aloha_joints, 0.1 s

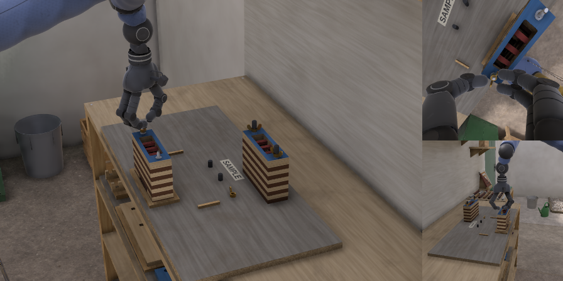R joints 119 23 -121 122 -60 13 -25, 619 -53 179, 0 1 -100, -87 -50 0, 17, tips 0 -20 159, 15 19 160, -15 19 160. Torso joints 737. Base. Camera 200 -1721 1025, 30 83 -47, 93 -36 -3
[2.085, 0.408, -2.120, 2.136, -1.047, 0.226, -0.433, 0.11, 0.000, -0.020, 0.159, 0.015, 0.019, 0.160, -0.015, 0.019, 0.160, 0.737, 0.000, 0.000, 0.000]

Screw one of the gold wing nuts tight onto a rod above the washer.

[2.110, 0.388, -2.152, 2.131, -1.013, 0.235, -0.863, 0.11, 0.000, -0.020, 0.159, 0.015, 0.019, 0.160, -0.015, 0.018, 0.160, 0.737, 0.000, 0.000, 0.000]
